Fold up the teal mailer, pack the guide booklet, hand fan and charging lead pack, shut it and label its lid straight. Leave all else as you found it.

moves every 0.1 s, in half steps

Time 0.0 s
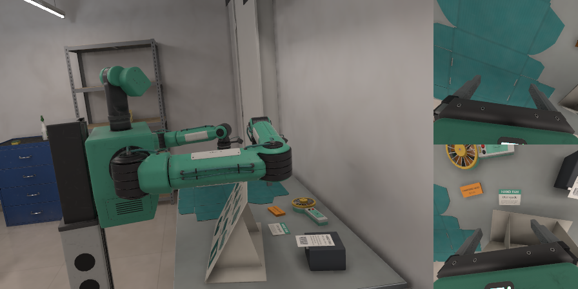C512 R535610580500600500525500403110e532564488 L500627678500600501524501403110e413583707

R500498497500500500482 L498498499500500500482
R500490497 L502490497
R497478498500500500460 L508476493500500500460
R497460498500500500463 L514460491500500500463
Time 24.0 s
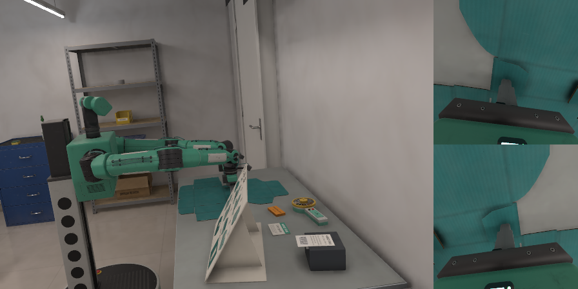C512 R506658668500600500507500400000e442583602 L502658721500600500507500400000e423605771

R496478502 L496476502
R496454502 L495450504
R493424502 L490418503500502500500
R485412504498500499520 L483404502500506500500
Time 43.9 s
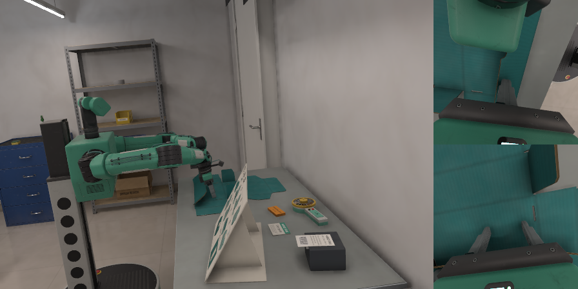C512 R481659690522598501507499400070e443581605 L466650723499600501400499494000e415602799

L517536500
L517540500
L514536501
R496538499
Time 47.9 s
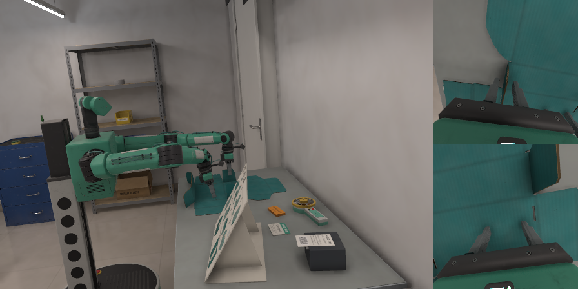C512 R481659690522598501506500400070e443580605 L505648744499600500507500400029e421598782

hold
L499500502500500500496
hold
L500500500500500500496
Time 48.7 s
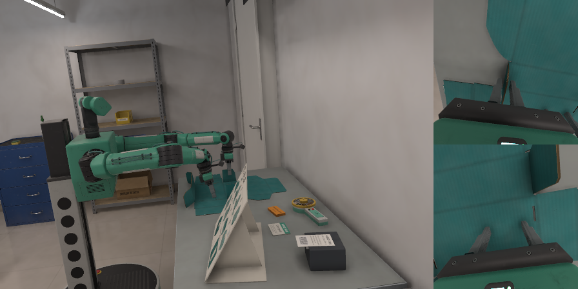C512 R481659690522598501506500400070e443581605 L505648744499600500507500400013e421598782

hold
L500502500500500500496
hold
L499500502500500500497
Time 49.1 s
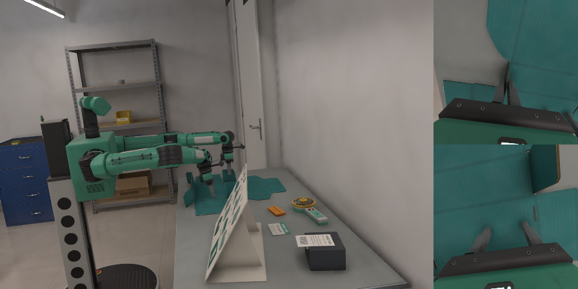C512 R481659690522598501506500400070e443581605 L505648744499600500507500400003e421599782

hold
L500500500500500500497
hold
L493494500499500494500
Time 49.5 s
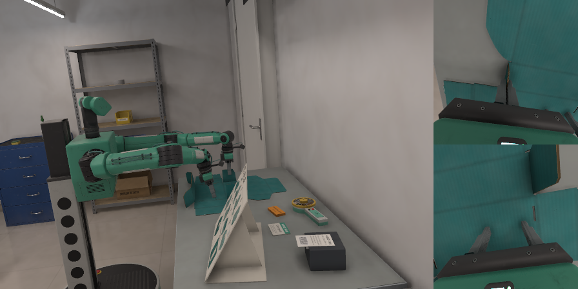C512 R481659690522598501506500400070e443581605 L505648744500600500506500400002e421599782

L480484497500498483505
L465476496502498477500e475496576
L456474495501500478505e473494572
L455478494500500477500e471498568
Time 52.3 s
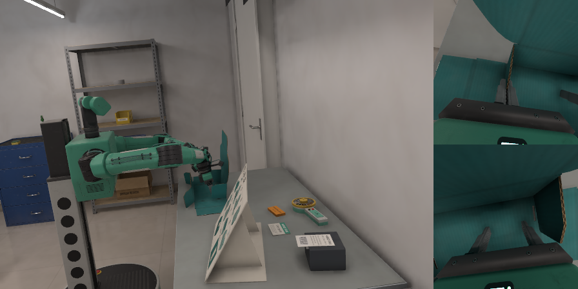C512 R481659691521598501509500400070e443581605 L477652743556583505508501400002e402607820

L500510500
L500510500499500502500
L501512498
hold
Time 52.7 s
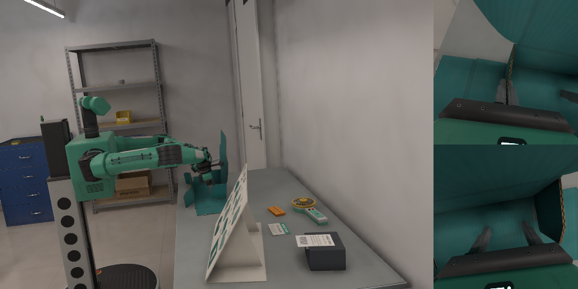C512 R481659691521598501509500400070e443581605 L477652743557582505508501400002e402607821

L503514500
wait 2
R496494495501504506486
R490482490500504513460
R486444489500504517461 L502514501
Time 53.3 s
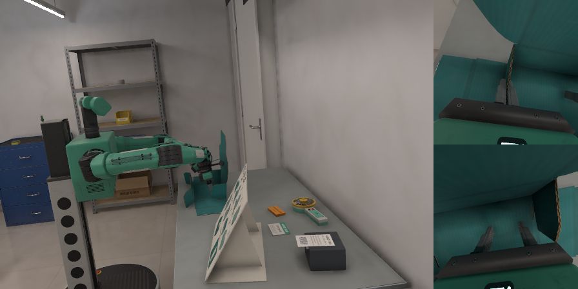C512 R480658690517599501508500400045e442580604 L477652743557582505508501400002e402607821

R480408487499502522462e490460490
R470392483499500522500e484452481 L502512501
R456404472498500519493e482462474
R435434456499500514500e473474452
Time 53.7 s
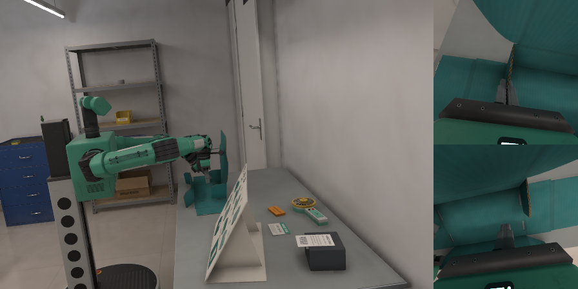C512 R474639686503600500507500400000e439572599 L477652743557582505508501400002e402607821

R419466442
R410488433 L503514500
R409496432
R412510434e454506428
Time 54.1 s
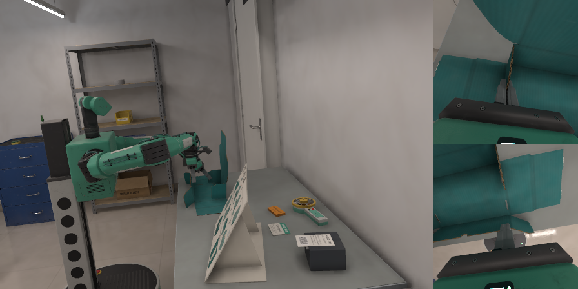C512 R456634673500600501507501400000e430571583 L477652743557582505508501400002e402607821

R419526442
R443550460 L502514501
R470570473
R512558467
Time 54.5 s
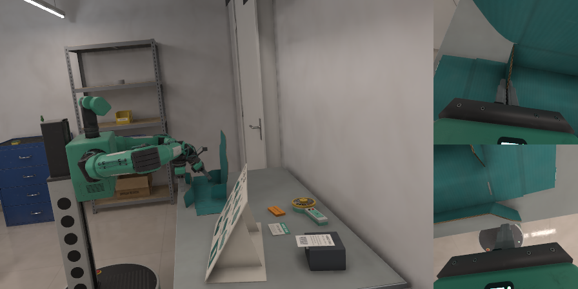C512 R444644663500600500507500400000e424576573 L477652743557582505508501400002e402607821

R546532455
R574510465e495506494
R586502489e516496519
R583498522
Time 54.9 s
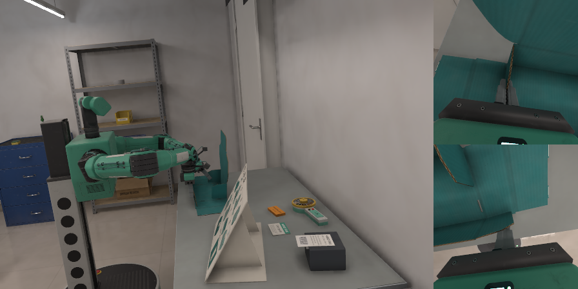C512 R455648657499600501507501400000e423578572 L477652743557582505508501400002e402607821

R571500548
R548500573
R520500587
R486500589e540488570
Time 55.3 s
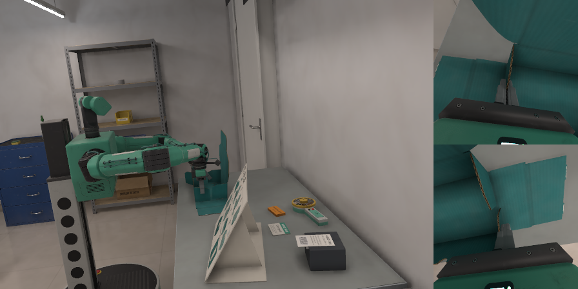C512 R468648670499600500507500400000e433578585 L477652743557582505508501400002e402607821

R461500578
R452498554
R456500532
R473500512
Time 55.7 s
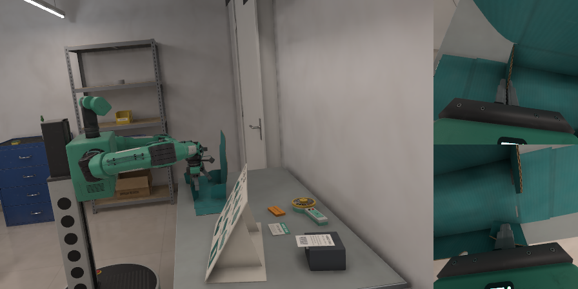C512 R459648682500600500507500400000e437576593 L477652743557582505508501400002e402607821

hold
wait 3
R499500502
hold
R500500500
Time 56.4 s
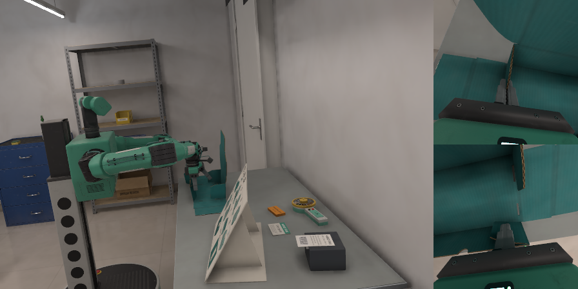C512 R458648683500600500507500400000e437576594 L477652743557582505508501400002e402607821

hold
R500500500
hold
R500498500
R503480500
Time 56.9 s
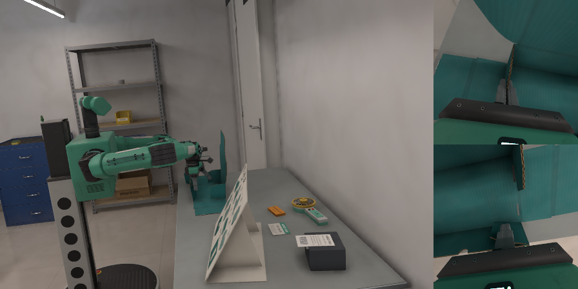C512 R459648682500600500507500400000e437576594 L477652743557582505508501400002e402607821

R507460498
R517442480
R527440460500498500500
R536460435e474488461
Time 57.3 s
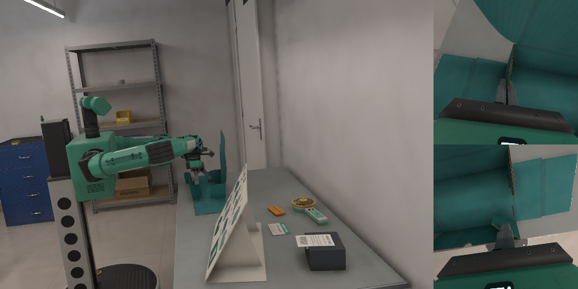C512 R462637678500600500507500400000e435572590 L477652743557582505508501400002e402607821

R538486419e470502450
R540500410e466510445
R540504407
R540504410
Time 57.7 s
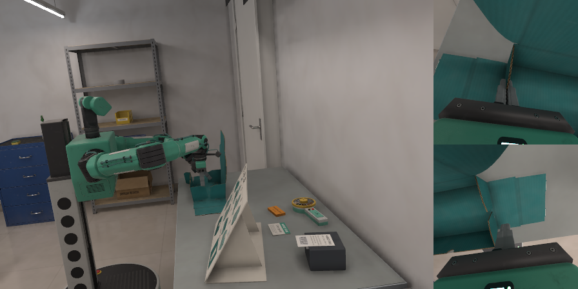C512 R470636660500600501508501400000e427574578 L477652743557582505508501400002e402607821

R539504412
R539508412
R537518410e474512468
R531534416
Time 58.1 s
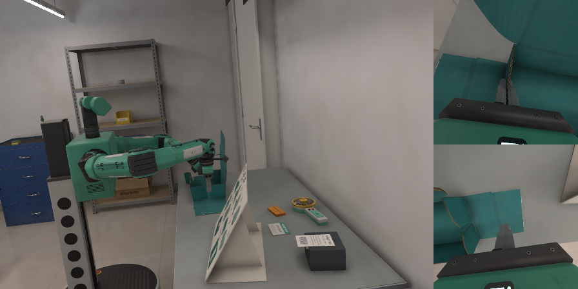C512 R479638641499600501508501400000e420577569 L477652743557582505508501400002e402607821

R525546424498500499500
R517566438
R510576453
R504568468
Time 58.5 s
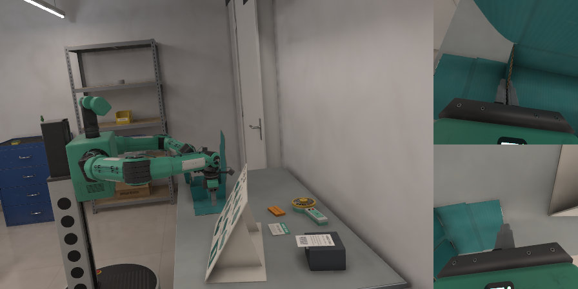C512 R483652627499600500508500400000e416583564 L477652743557582505508501400002e402607821

R501550478
R500526490e502502501
R500508497e502498501
Re502500501
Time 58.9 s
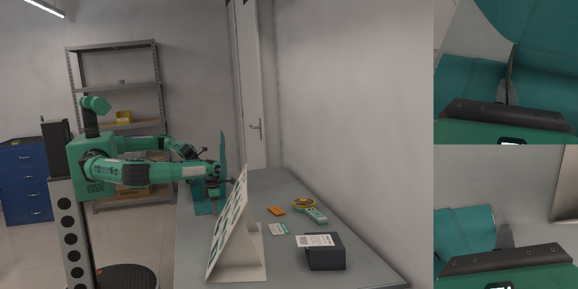C512 R483658624500600500508500400000e416585563 L477652743557582505508501400002e402607821

hold
R499498502
R496498502
R493500502500502500500
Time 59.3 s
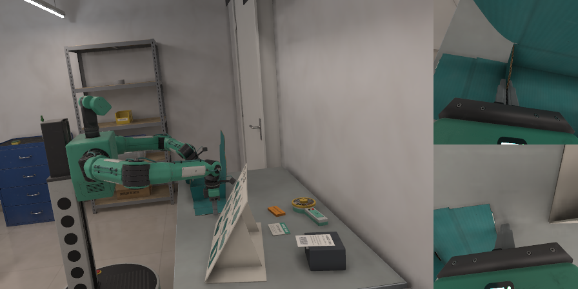C512 R483659624500600500508500400000e415585563 L477652743557582505508501400002e402607821

R492500504
R492502504500502500500
R492502504
R492502504500502500500
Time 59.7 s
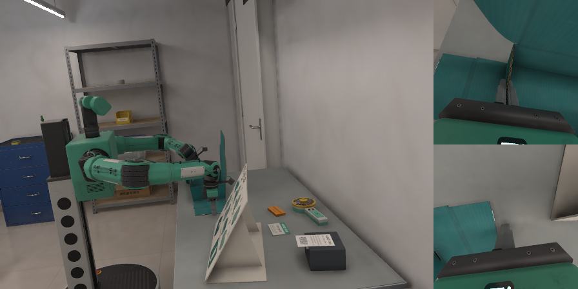C512 R481659624500600500507500400000e415586562 L477652743557582505508501400002e402607821

R495502504
R499504502
R499506502
R499506502
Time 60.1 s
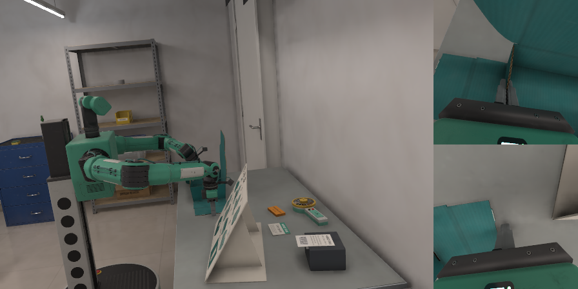C512 R481660625500600500506500400000e415586562 L477652743557582505508501400002e402607821

R499506502
R499498502
hold
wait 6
R500498503498500499500
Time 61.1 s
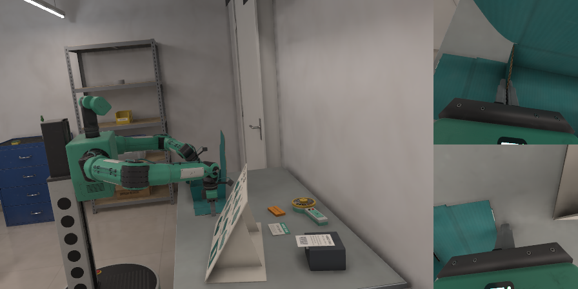C512 R481660625500600500506500400000e415586562 L477652743557582505508501400002e402607821

R501498506
R498498509
R498498509
R498498509
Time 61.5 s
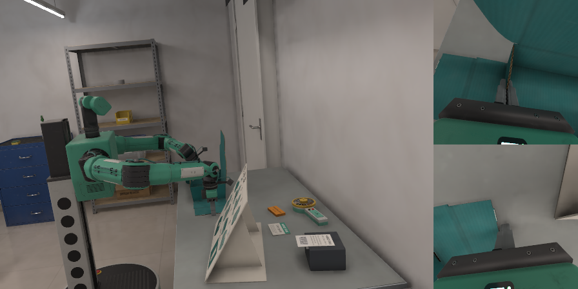C512 R481660626500600500506500400000e415586563 L477652743557582505508501400002e402607821

R498500509
R498500509
R498498509
R498498509
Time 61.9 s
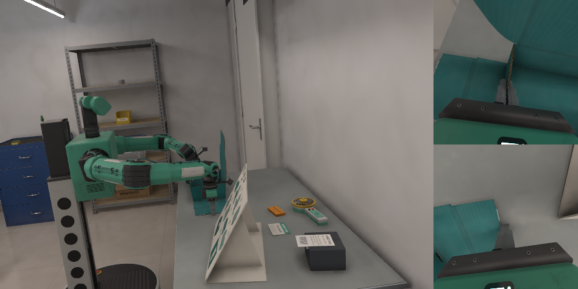C512 R481660627500600500506500400000e416586563 L477652743557582505508501400002e402607821

R498498509
R500498510
hold
R499498502
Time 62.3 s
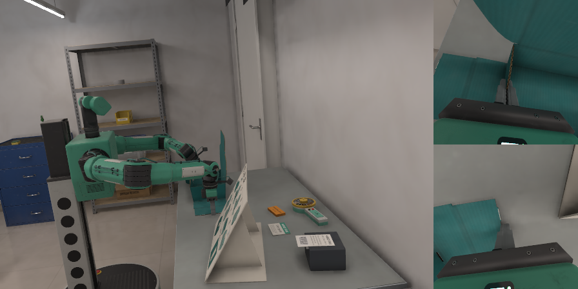C512 R480660628500600499506499400000e417586564 L477652742557582506508501400002e402607821

hold
hold
hold
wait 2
R501500506502500501500
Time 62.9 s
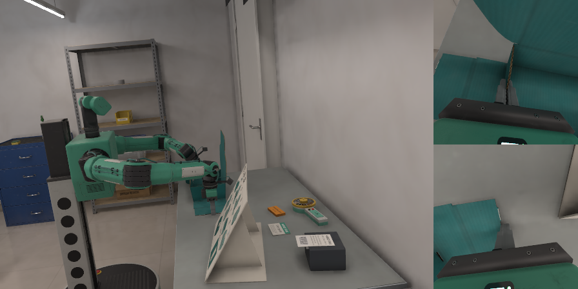C512 R480660628500600499506499400000e416586563 L477652743557582505508501400002e402607821

R498498509
R500490510
R499480512
R501462516
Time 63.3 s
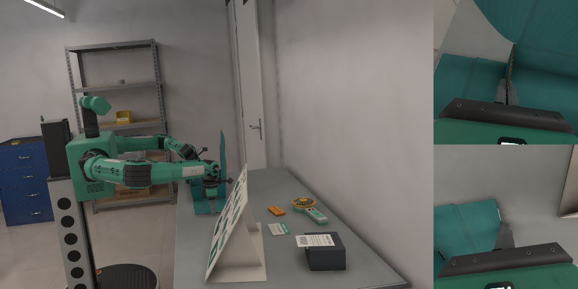C512 R480659628500600499506499400000e417586564 L477652742557582506508501400002e402607821

R499450522503500500500
R498444529
R498446536
R498452543
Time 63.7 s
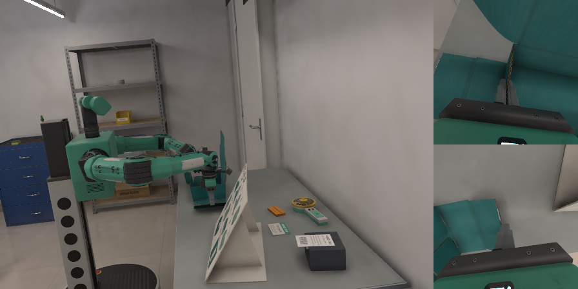C512 R480648632499600500506500400000e418583565 L477652743558582506508501400002e402607821

R497458550e519480522
R497472558e524480528
R497490560
R497514558 L500514500
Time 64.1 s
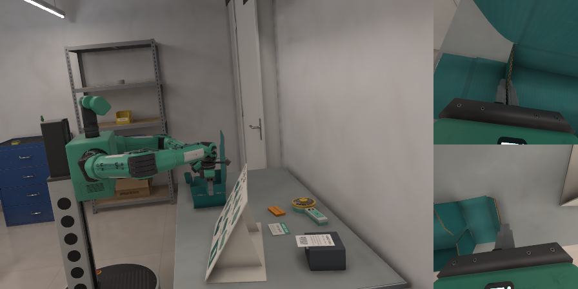C512 R480641641500600500506500400000e422579570 L477652743558582506508501400002e402607821

R498538549
R499552532
R497552518
R498554503 L500512500
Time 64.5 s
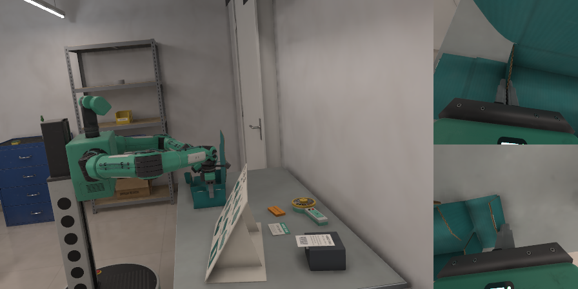C512 R479649650500600500506500400000e426581574 L477653743558581505508501400002e402607821

R501558496
R502540491e502510501
R498534489
R499522494
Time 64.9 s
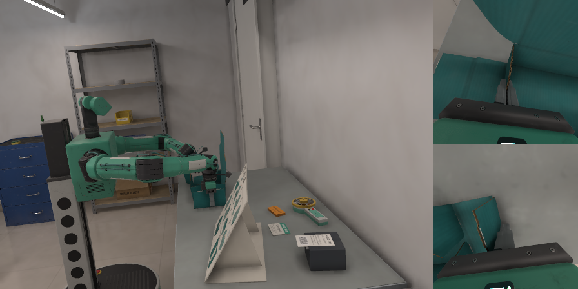C512 R479659648500600500506500400000e426585574 L477652743558582506508501400002e402607821

R499510502
R498502509
R499498512
R500490510
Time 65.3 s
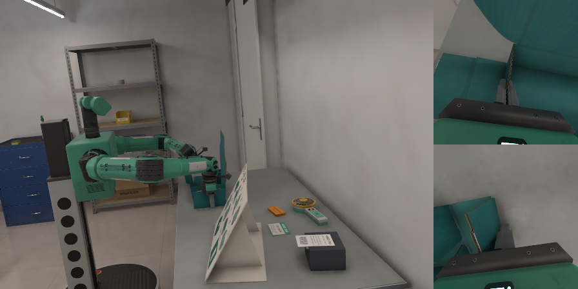C512 R479660648500600500506500400000e427585574 L477652743557582506508501400002e402607821

R499478512
R498462513
R498448519501500498514
R499438522507500498500
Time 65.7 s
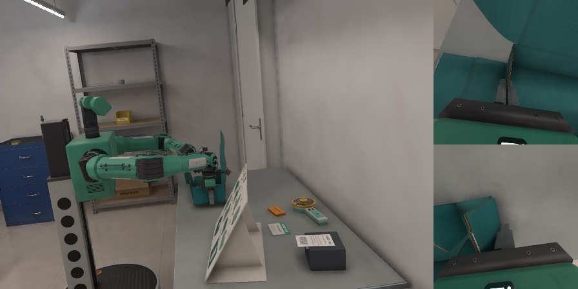C512 R479655649499600500506500400000e426583575 L477652743557582506508501400002e402607821

R499436524514500495528
R499450522521500488500
R499470522530502480523e468502463
R499480512532504477500 L496514495
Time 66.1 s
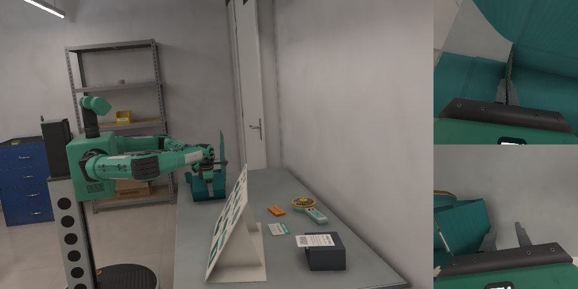C512 R479644653507599514506513401053e422581570 L478653743558581507509501400002e402607821

R497486510534506478514
R497488518533506480500 L496512495
R498488526533506480503
R496488542526506485500 L496512495
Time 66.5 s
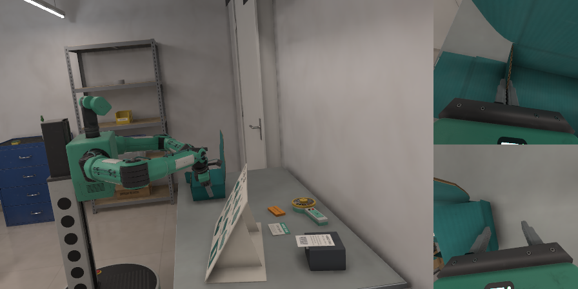C512 R479642657523591535505535407069e413586561 L478653744558581506510501400002e401607821

R496488552517504490500
R496494559509502494500
R496500559504500498494
R495502556e536494535
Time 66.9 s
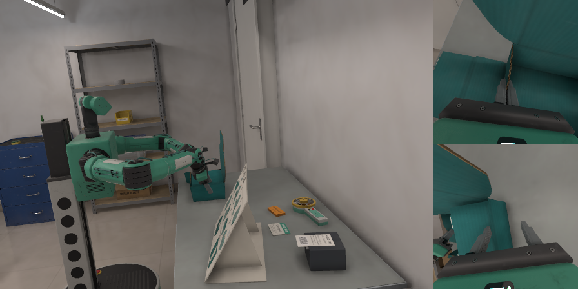C512 R478640668529586542505543410062e417586564 L478653743558581507509501400002e402607821

R495504554499500502496e535490534
R494508551493500500500e539488542 L498514493
R495510544483500500500
R497512528473500500500
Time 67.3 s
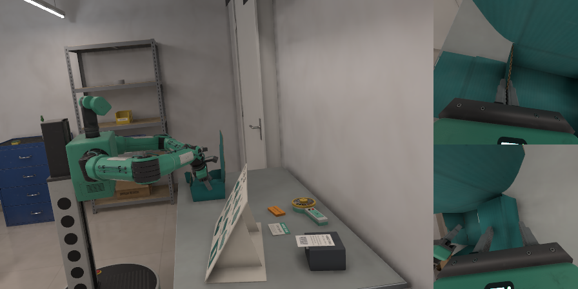C512 R478641678529588538505538408058e425584572 L478653743558581507510502400002e402607821

R497522510466500499500 L496512495
R500528500461500496500
R501534496459500494497
R500540490462500494500e534484561
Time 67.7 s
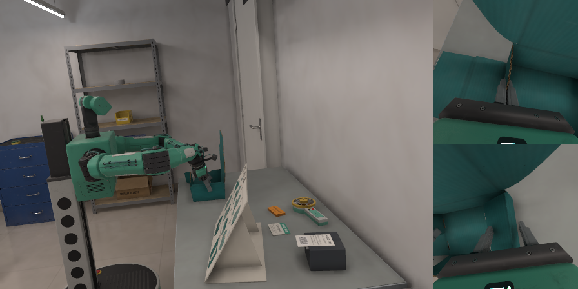C512 R478646679531594514506512401055e433580584 L478653743558581507509501400002e402607821

R500542483463500492485
R501536478466500489500
R501528476470500490500
R499520482482500494500 L498512493
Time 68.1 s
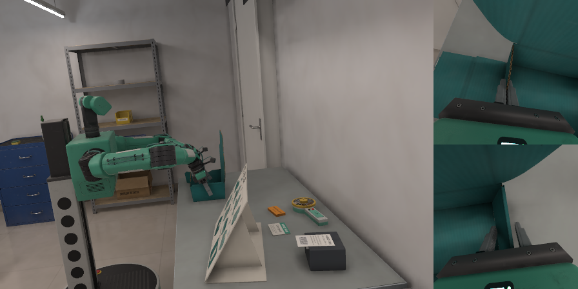C512 R478653676537593494506491401040e437578593 L478653744558581506509501400002e402607821

R500510490
hold
hold
hold
